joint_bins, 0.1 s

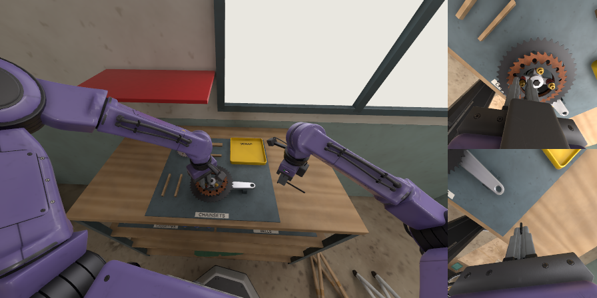R joints 79 41 108 108 -48 -129 -131, 470 -129 124, 0 0 -100, 89 -45 0, 4. L joints 145 26 30 122 -37 -57 120, 418 158 86, 0 0 -100, 77 -64 0, 15. Torso joints 731. Base. Head 13 46. Camera 129 17 598, 68 15 -72, 22 -98 0

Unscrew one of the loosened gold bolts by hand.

128 128 128 128 128 128 128 0 120 136 137 127 121 119 92 64 128 128 128 128 128 128
